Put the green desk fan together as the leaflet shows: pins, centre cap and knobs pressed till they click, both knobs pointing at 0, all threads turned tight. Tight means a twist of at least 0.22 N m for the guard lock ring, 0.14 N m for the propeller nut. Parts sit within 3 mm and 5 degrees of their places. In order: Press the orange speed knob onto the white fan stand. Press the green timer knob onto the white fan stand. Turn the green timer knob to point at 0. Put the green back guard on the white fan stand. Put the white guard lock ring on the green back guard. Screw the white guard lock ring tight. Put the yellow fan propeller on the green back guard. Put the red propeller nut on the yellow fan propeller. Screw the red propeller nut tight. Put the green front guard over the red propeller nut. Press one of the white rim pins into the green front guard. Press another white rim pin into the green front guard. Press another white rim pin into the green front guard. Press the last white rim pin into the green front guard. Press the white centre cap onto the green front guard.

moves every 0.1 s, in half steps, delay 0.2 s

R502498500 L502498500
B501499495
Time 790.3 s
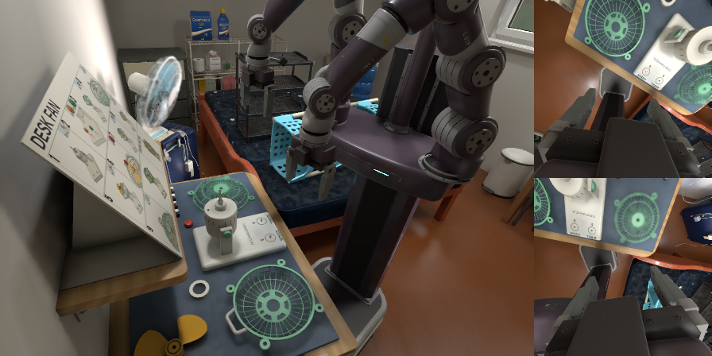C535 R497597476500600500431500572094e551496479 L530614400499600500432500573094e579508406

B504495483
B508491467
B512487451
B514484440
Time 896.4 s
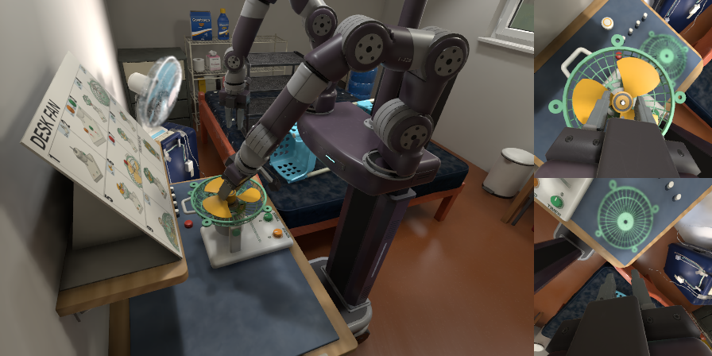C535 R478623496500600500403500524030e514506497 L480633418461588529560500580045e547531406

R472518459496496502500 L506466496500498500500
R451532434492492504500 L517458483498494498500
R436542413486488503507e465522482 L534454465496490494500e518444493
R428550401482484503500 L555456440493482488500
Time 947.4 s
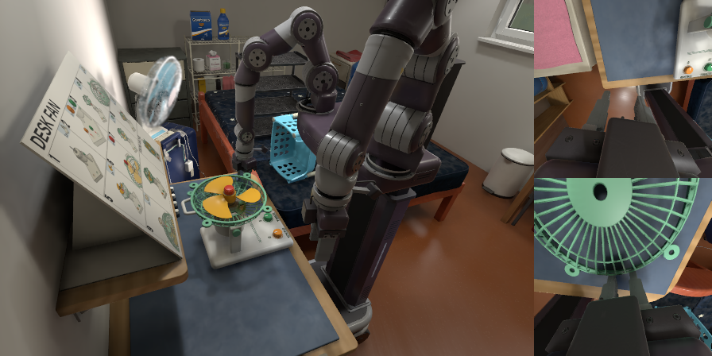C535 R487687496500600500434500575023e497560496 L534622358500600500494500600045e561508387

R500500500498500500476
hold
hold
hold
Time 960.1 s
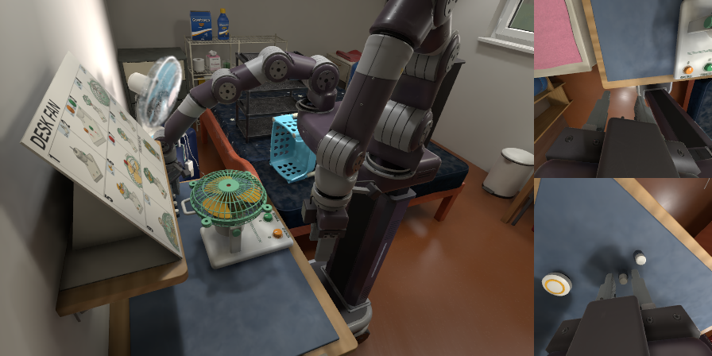C535 R423684468500600500537500593031e474580481 L534622358500600500494500600045e561508387

R502498502
hold
R502498500
hold
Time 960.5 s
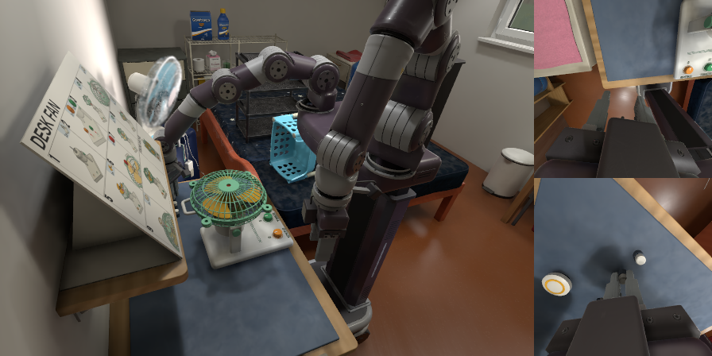C535 R423684468500600500537500593013e474581481 L534622358500600500494500600045e561508387

hold
R502478500
R504454500
R514428501
R528408499
R548396494
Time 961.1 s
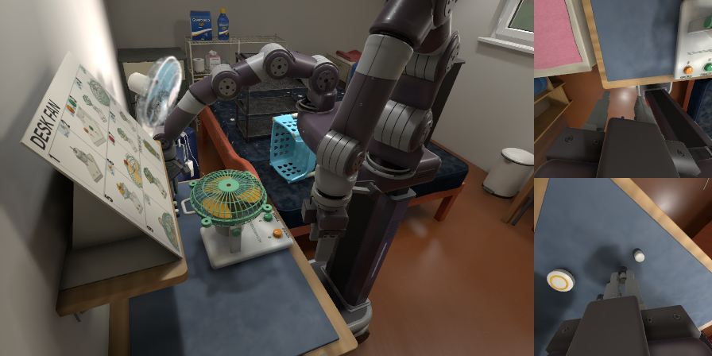C535 R424678468500600500537500593013e475571481 L534622358500600500494500600045e561508387

R569394489
R585398482500500498500
R593406476
R597414468
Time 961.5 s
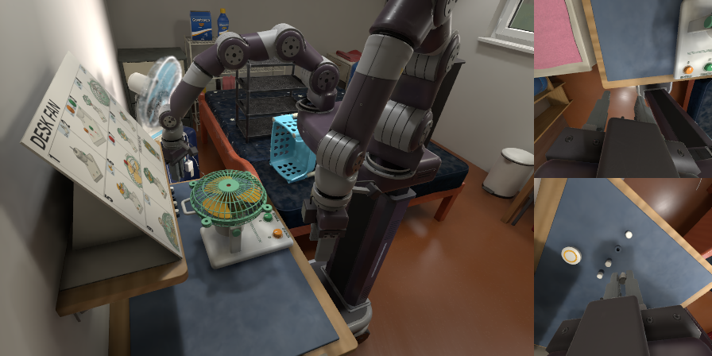C535 R432659466499600500537501593013e481551480 L534622358500600500494500600045e561508387

R600420464
R600424456
R600430450
R601436444
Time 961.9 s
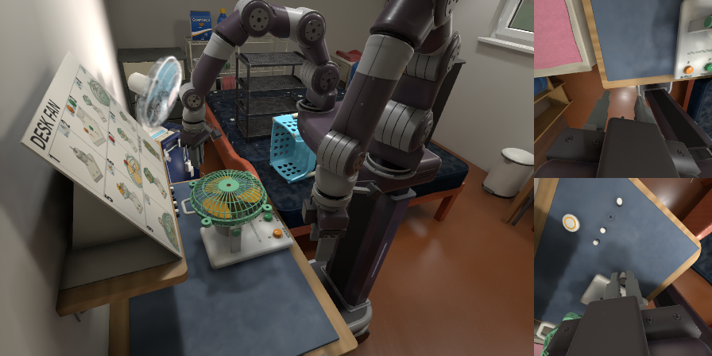C535 R455638459498600500538501593013e500525477 L534622358500600500494500600045e561508387

R599438438
R595442430
R591448424
R590456416
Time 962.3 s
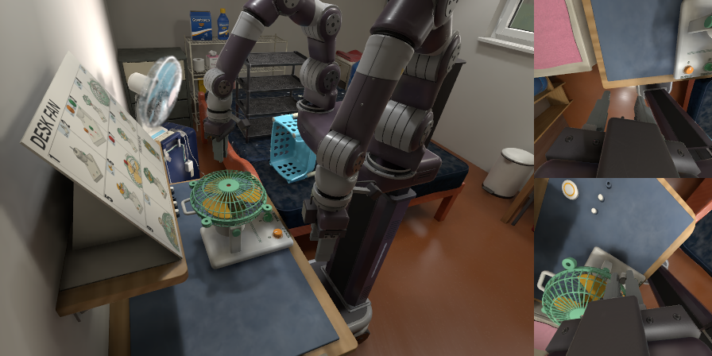C535 R476624446499600500538500593013e517514474 L534622358500600500494500600045e561508387

R586464410
R580476401
R575492397498500498500
R562514405
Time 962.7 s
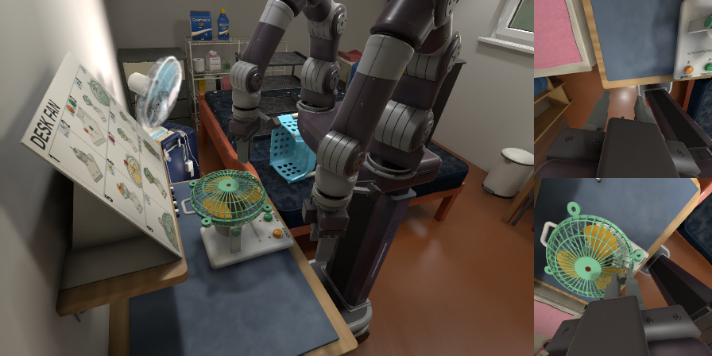C535 R495615427499600501538500593013e527511467 L534622358500600500494500600045e561508387

R548534420
R531550441
R518556463
R509550482
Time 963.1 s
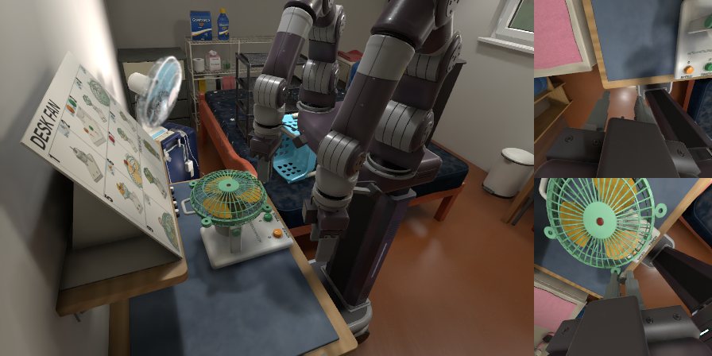C535 R507620408500600501538499593013e529518455 L534622358500600500494500600045e561508387

R504536494
R502518500
R502504502
hold
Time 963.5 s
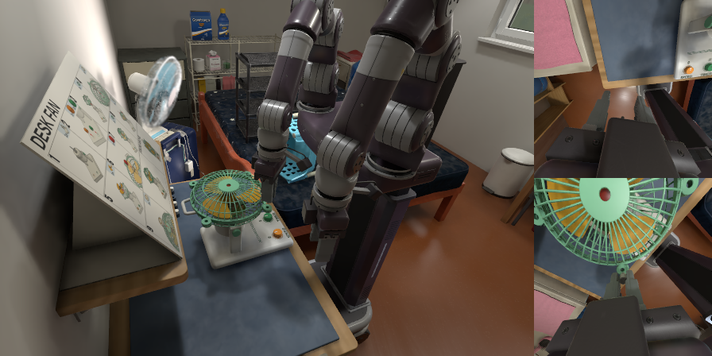C535 R509629404500600500538500593013e528523450 L534622358500600500494500600045e561508387

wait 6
R502498504
hold
hold
R500500504
R500502506
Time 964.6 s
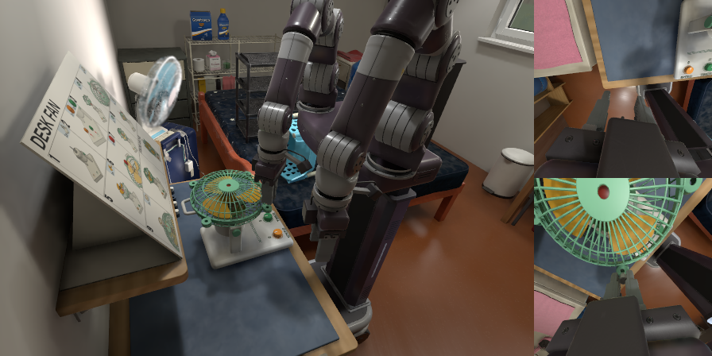C535 R509630404500600500538500593013e528523450 L534622358500600500494500600045e561508387

R500506506
R500508504
R500510504
R502510504
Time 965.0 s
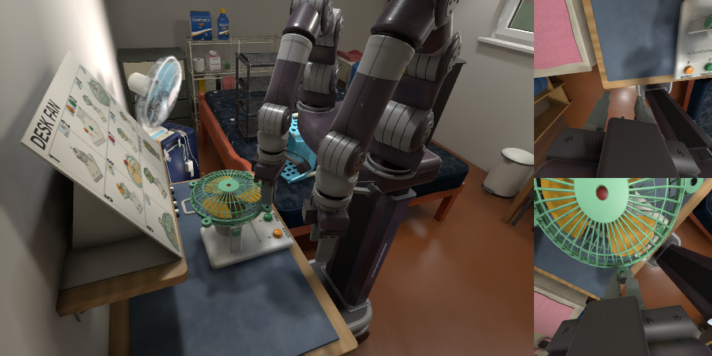C535 R509631405500600500538500593013e528524450 L534622358500600500494500600045e561508387

R502510502
R502516502
R502520502
R500500502
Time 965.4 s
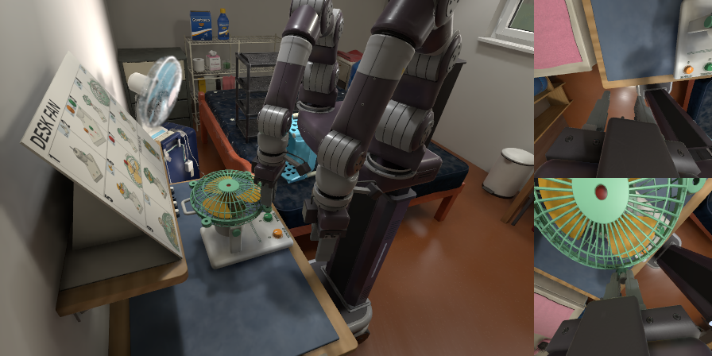C535 R509632405500600500538500593013e527524449 L534622358500600500494500600045e561508387

hold
hold
hold
hold
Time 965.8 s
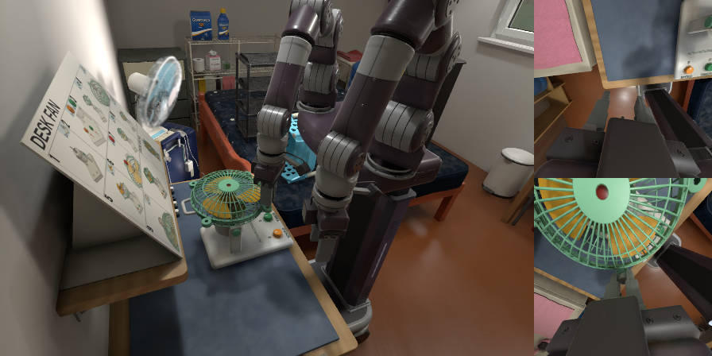C535 R509632405500600500538500593013e527524450 L534622358500600500494500600045e561508387

hold
R502492504
R502484504
hold
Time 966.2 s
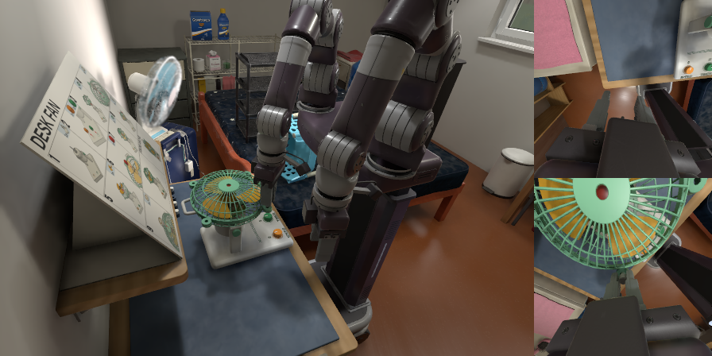C535 R509632405500600500538500593013e527524450 L534622358500600500494500600045e561508387

hold
R502498502
hold
hold
hold
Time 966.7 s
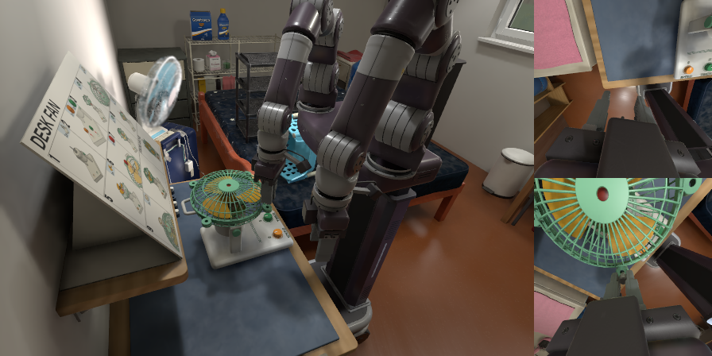C535 R509630405500600500538500593013e528523450 L534622358500600500494500600045e561508387

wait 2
R502500502
R502504500
R502506500
R502508500
R502510502
R500508502
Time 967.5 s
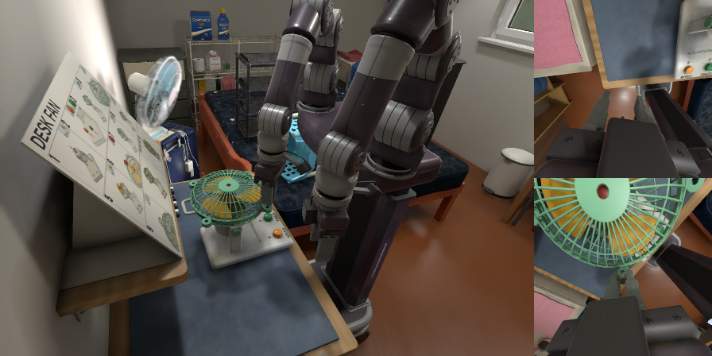C535 R509631404500600500538500593013e528524450 L534622358500600500494500600045e561508387

R500508502
R502510502
R502512502
R500512502
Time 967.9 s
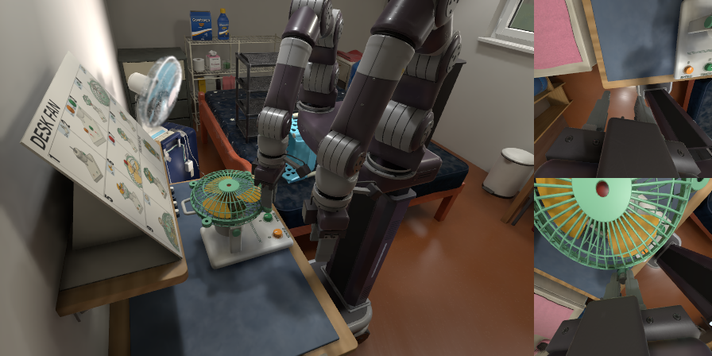C535 R509633404500600500538500593013e527525449 L534622358500600500494500600045e561508387

R500512502
R502516502
R502516502
hold
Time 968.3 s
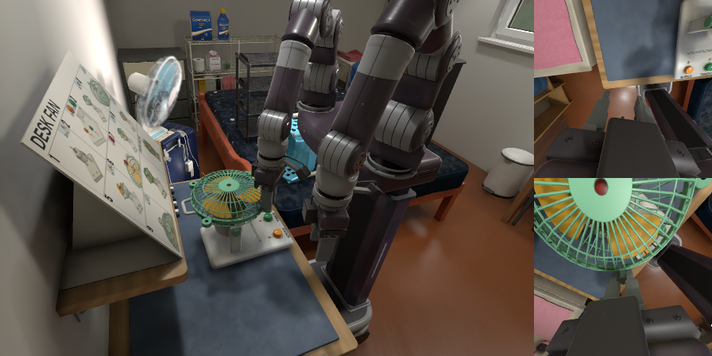C535 R509635404500600500538500593013e527526448 L534622358500600500494500600045e561508387

hold
hold
R502504502
R502500504500500500516
R502498504
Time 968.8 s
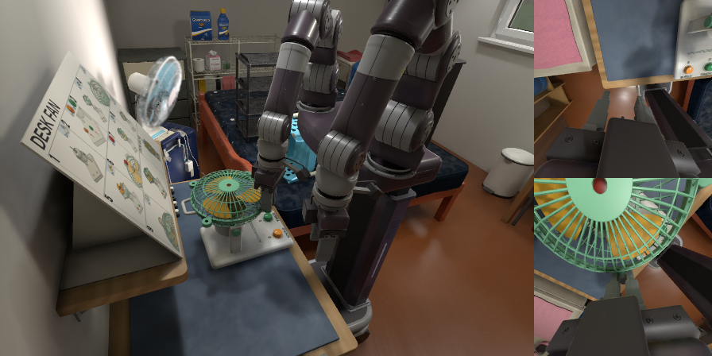C535 R509636404500600500538500593013e527526448 L534622358500600500494500600045e561508387

hold
hold
hold
hold
R500482502
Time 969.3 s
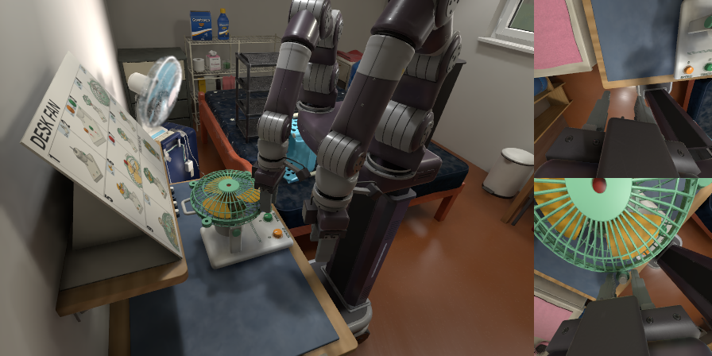C535 R509636404500600500538500593029e527526448 L534622358500600500494500600045e561508387

R496464506500500502500
R481452517502496504500
R465444530502490504500
R440436547502484506500
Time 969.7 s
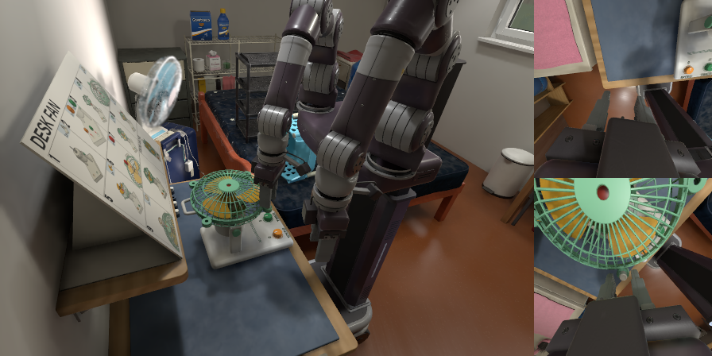C535 R507629406499600500536500593029e528522451 L534622358500600500494500600045e561508387

R421436561504478510500
R407446570505474514500
R401460574505470514500
R399480574505470516500
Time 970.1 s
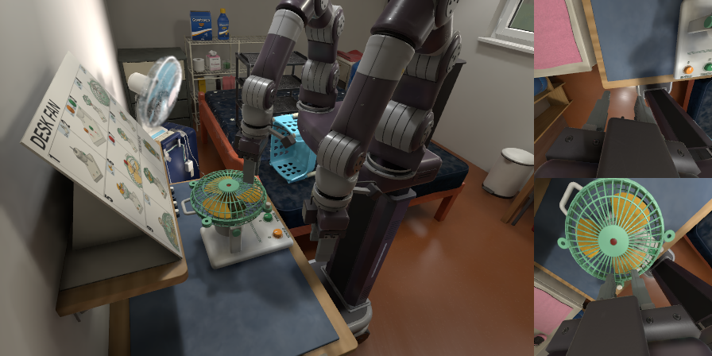C535 R494618415493600500524501597029e526516459 L534622358500600500494500600045e561508387

R395500571503470516500
R397524570501472516500
R401544564501474516500
R407562556501478514500
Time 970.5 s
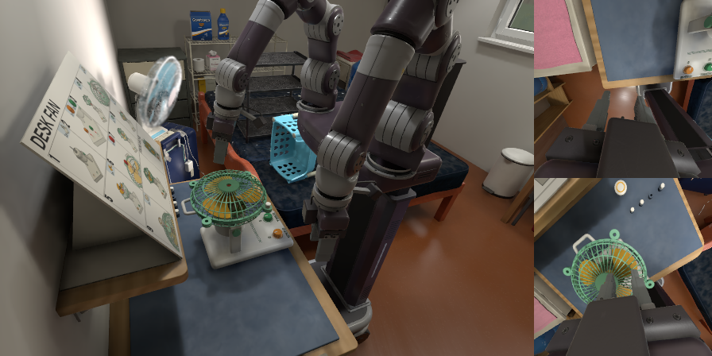C535 R468616432481598499500501600029e517514469 L534622358500600500494500600045e561508387

R414578550500482510500
R424590543500490506500
R432598535
R441604527
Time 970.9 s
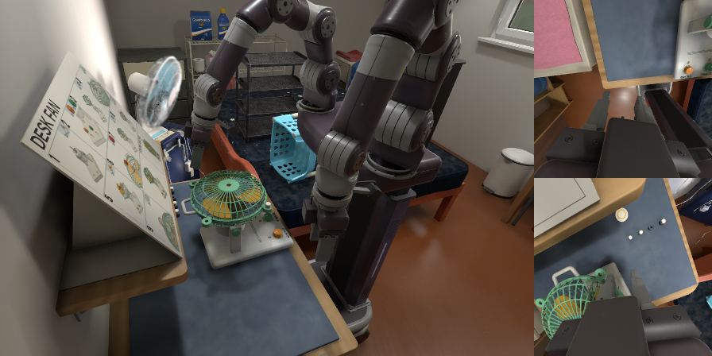C535 R449633442476597496487501599029e503525470 L534622358500600500494500600045e561508387

R447608522
R453606516500498504500
R460602510
R470588505
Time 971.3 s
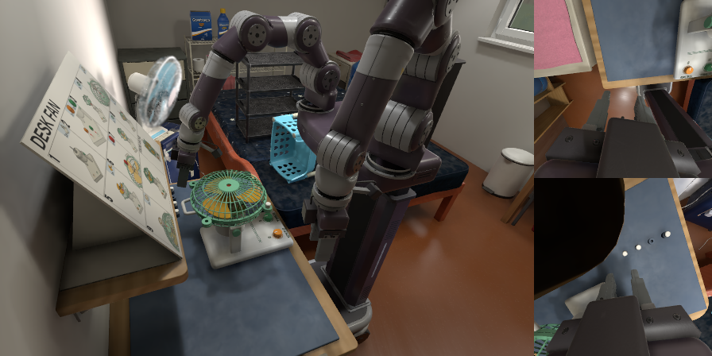C535 R438653446476597497487500599029e492539469 L534622358500600500494500600045e561508387

R478572503
R486550501
R492532502
R496516502
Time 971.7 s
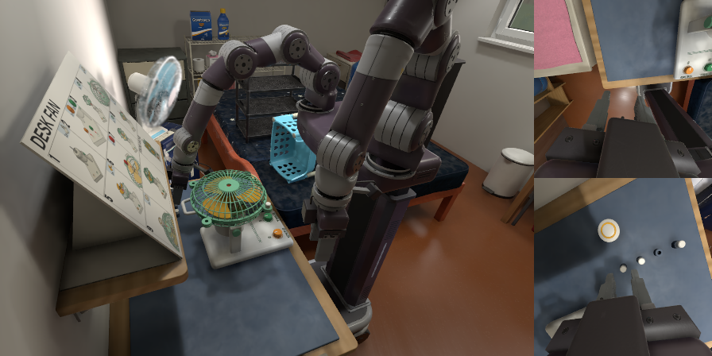C535 R432672447475597497486500599029e484560467 L534622358500600500494500600045e561508387

hold
hold
hold
hold
hold
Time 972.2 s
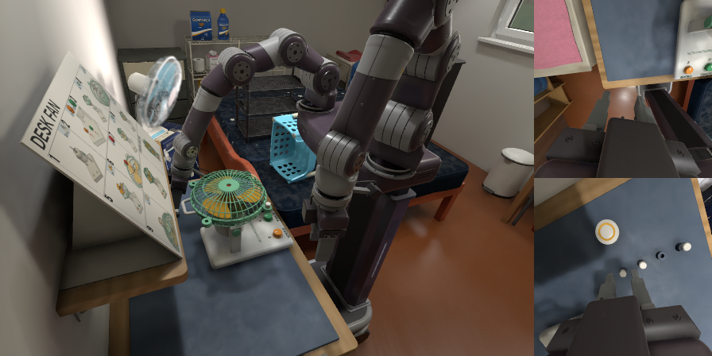C535 R431674447474597496486500599029e483562467 L534622358500600500494500600045e561508387

R502498498
hold
hold
hold
hold
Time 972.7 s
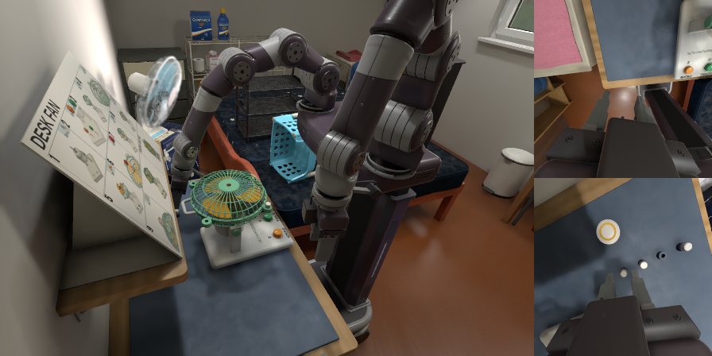C535 R431674447474597496486500599029e483562467 L534622358500600500494500600045e561508387

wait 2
R498518502
R494536500
R496540500
R498532500
R500518502
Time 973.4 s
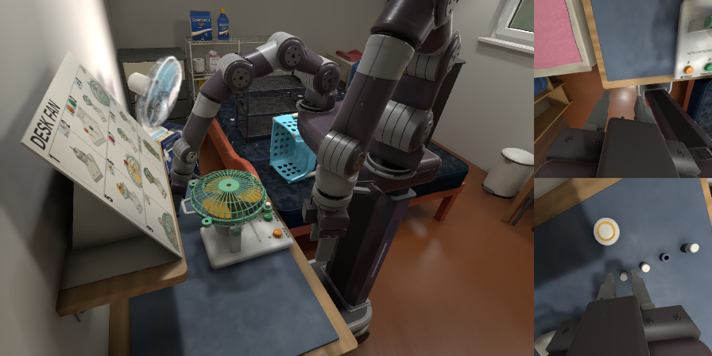C535 R430680447474597496486500599029e482566467 L534622358500600500494500600045e561508387

hold
hold
R502498500500502500470
hold
